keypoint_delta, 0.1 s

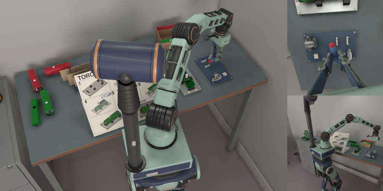R 368 1267 1265, -1 100 1, -55 -1 83, 18. Base. Camera 1355, -2 79 62, 100 3 0

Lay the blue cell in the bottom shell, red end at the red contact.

R479480495492500514508500480
